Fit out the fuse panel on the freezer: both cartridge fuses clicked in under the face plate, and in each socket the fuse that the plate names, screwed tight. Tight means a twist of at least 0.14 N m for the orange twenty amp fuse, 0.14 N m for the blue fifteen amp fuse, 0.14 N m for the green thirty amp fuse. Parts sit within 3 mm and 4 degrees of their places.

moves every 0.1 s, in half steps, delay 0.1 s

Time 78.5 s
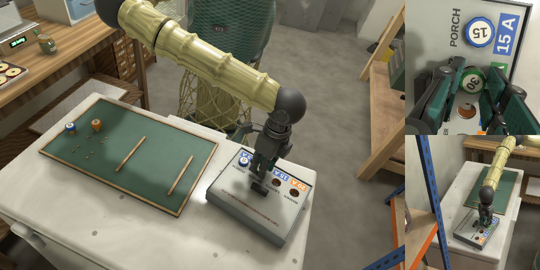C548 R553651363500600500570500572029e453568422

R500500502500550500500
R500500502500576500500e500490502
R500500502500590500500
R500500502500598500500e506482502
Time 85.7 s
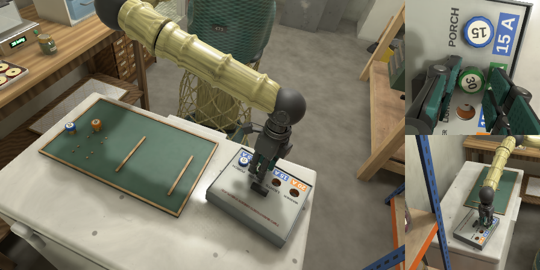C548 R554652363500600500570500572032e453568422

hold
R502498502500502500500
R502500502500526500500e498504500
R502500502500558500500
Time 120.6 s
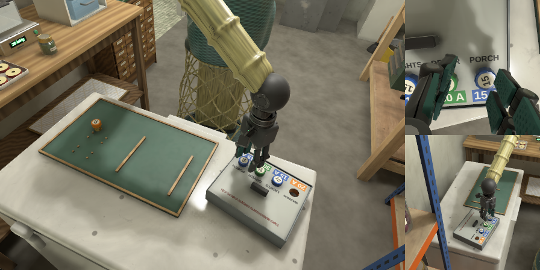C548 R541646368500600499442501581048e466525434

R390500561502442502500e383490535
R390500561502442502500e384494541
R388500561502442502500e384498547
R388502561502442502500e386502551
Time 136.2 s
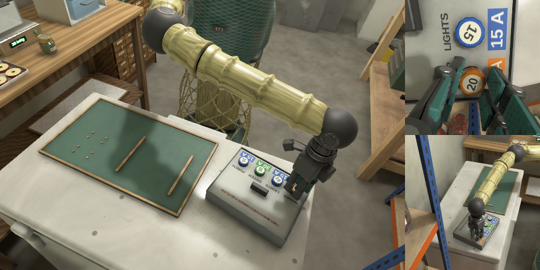C548 R576651347500600500581500558029e481581418

R500500500500530500500e498504500
R500500500500562500500
R500500500500584502500e500494502
R500500500500594502500
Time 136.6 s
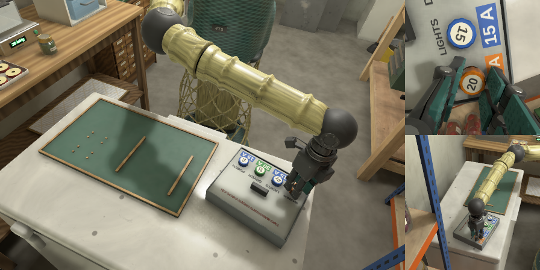C548 R576651347500600500593499537029e480581418

R500500500500598502500e500494502
R500500500500600502500
R500500500500602502500
R498500500500600502500
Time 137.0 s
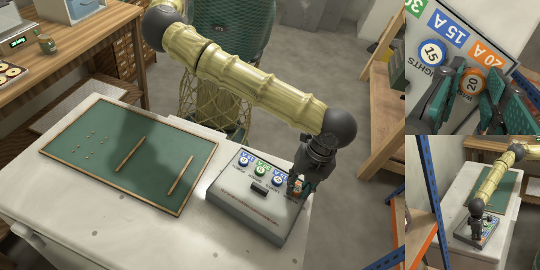C548 R576651347501600500594500465029e480579418

R498500500502600502500
R498500500502600502500e508484502
R498500500502600502500
R498500500502600502500e506490502
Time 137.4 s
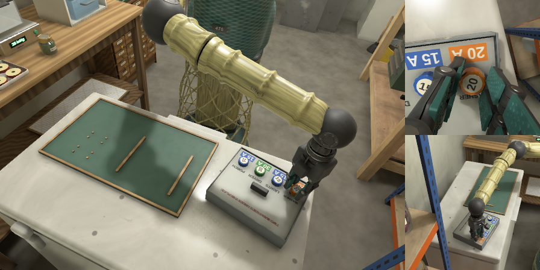C548 R576651347501600500543499410029e481574418

R498500502502600502500
R498500502502600502500e506488502
R498500502502600500500
R498500502502600500500e508490500
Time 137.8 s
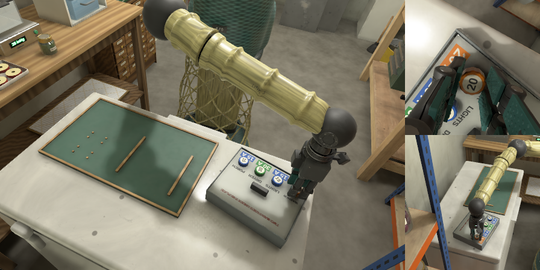C548 R576651347500600499468499405029e482571419

R498500502504600500500
R498500502504600500500e510486502
R498500502502600500500
R498500502502600500500e508486502
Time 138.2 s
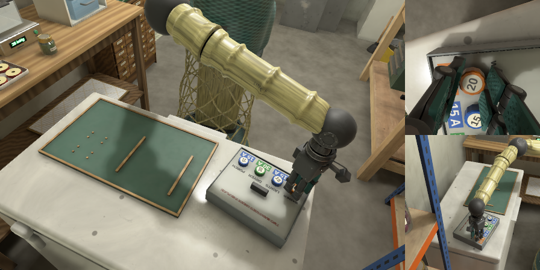C548 R576652347500600499411500454029e484568419

R498500502502602500500
R498500502502604500500e508482504
R500502502502604500500
R500502502502604500500e512480505
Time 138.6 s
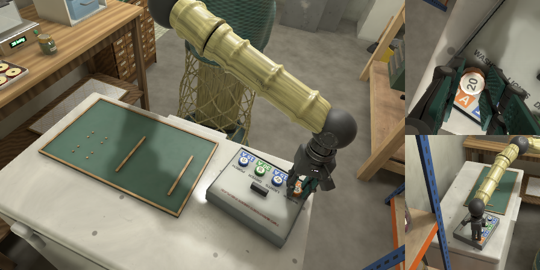C548 R576652346500600499404500530029e486563420

R500502502500604500500
R500502502500604500500e512478505
R500502502502602500500
R500502502502586500500e512484505
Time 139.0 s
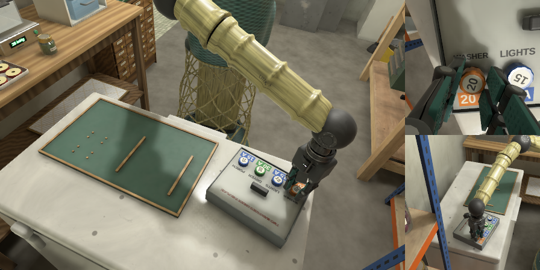C548 R576652347500600499455500589029e489558421

R500500502500564500500
R500500502500536500500
R500500502502512502510
R500500502502500500509
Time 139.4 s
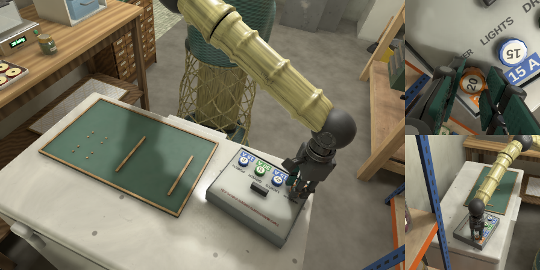C548 R576652347500600499502501600029e491555422

R500500500500498500500
hold
R500500500500496500500
R500500500500470500500e490512496
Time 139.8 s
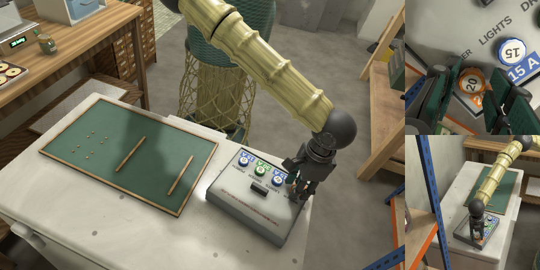C548 R576652347500600500503500600038e492555422

R500500500500438500500e484524493
R498500500500416500500e469552485
R500500500500402500500e467556487
R500500500500398500500e478540493
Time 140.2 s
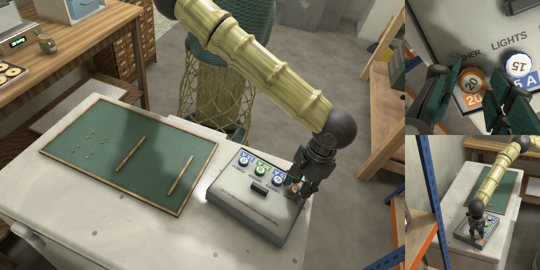C548 R576652347500600500462500593038e488561421

R500500500498398500500
R502500502500400500500e490518498
R500500500500400500500
R498502500500400500500e492520496
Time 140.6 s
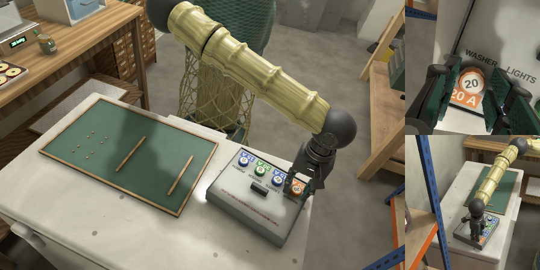C548 R576652347500600500408500539038e484567419

R500500500500400500500
R500500500500400500500e494518498
R500500500500400498500
R500500500500400498500e492516498
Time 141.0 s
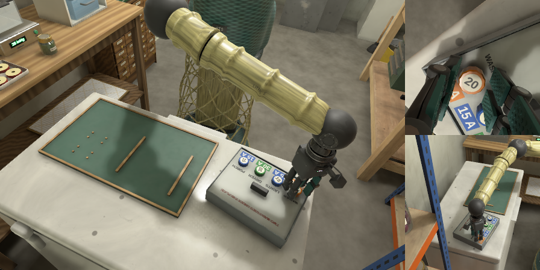C548 R576652347500600500407500464038e483571419

R500498500498400500500
R502500502498400500500e496516498
R502500502500400500500
R500502500500402500500e498518498
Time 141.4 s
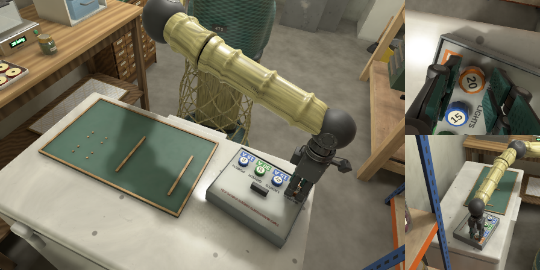C548 R576652347500600500458500409038e481574418

R500498498500400500500
R500500502500400500500e500512498
R500500502498400500500
R500502500498400500500e498514498
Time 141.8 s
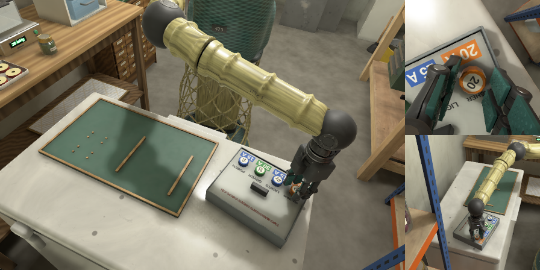C548 R576652347500600501532500405038e481577418

R500500500500400500500
R500500500500400500500e496514500
R500498500500400498500
R500500502500400500500e498506500
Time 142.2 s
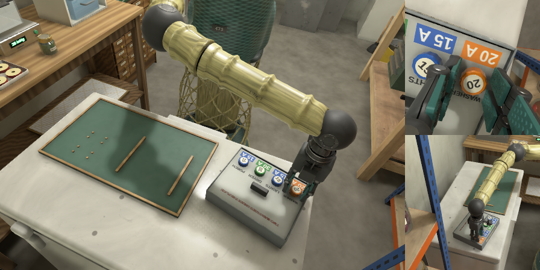C548 R576652347500600500589500454038e481580418

R500500500500400500500
R502500500500402500500e500510500
R500500500500416500500
R500502500500434500500
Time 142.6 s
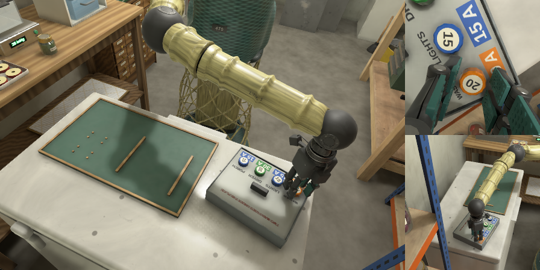C548 R576652347500600500596500528038e481581418

R500498500500458500500e500506500
hold
hold
hold
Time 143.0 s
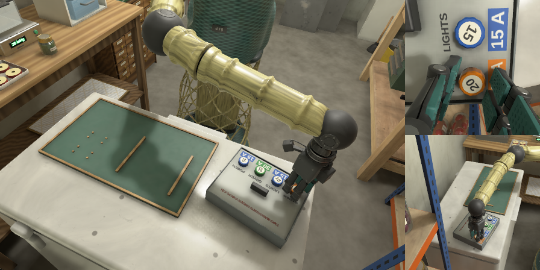C548 R576652347499600500581500558038e481582418

R500500502500500500474
hold
R500500500
hold
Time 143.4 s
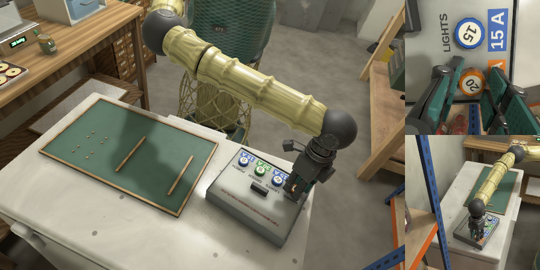C548 R576652347499600500581500558030e480582418

hold
R500500500500524500500
R500500500500556500500
R500500500500580500500e500494500
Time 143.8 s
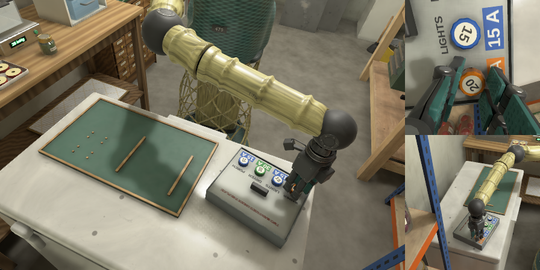C548 R576652347500600500588500547029e481582418

R500500498500594500500e500498500
R500500498500598500500e500498500
R500500498500600500500
R498500498500600500500e500488500
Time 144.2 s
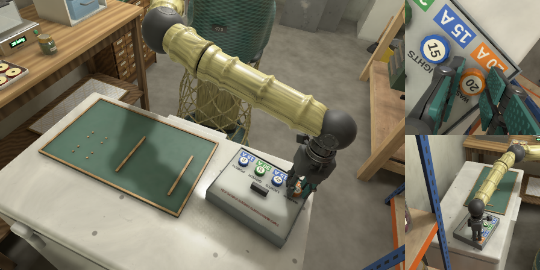C548 R576652347500600501598500478029e481581418

R498500500500600502500
R498500500500600502500
R498500500500600502500
R498500500500600502500e504486502
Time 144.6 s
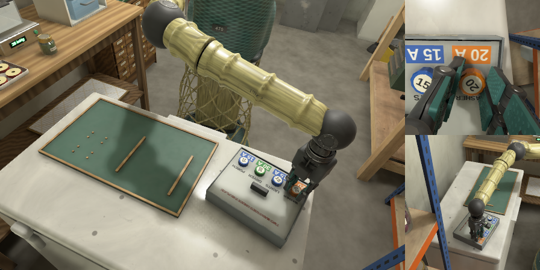C548 R577652347501600500555500416029e481577418

R498500500500600502500
R496500500502600502500e504490502
R496500502502600502500
R496500502502600502500e502484504
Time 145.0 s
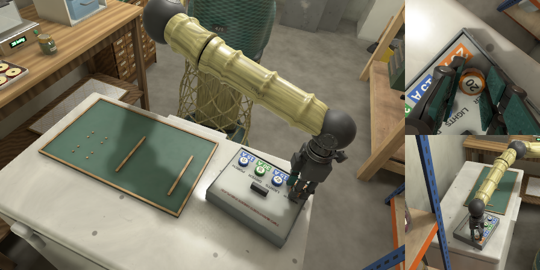C548 R576652347501600499482499402029e482574418

R496500502502600500500
R498500502502600500500e506486502
R498500502502600502500
R498500502504600500500e508488502
